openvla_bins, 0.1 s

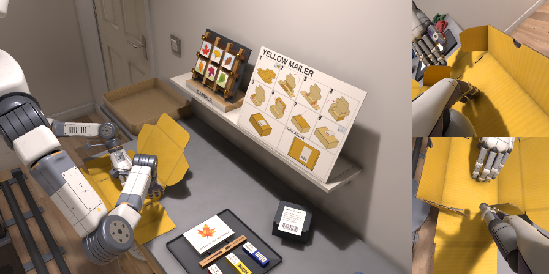R -208 260 1359, 3 98 20, -7 -19 98, 28, tips 56 104 74, 27 144 97, 4 150 106, -18 144 98, -40 123 85. L -339 189 1573, 3 82 57, -52 -47 71, 96, tips 16 10 122, 21 -105 124, 4 -107 125, -13 -107 121, -28 -105 102. Base. Camera 1899, -1 -81 -58

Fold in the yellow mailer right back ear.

120 125 134 130 139 136 80 128 128 128 128 130 126 128 128 128 128 128 128 128 128 128 128 128 128 128 128 128 228 128 128 128 128 128 128 128 128 128 128 128 128 128 128 128 128 128 128
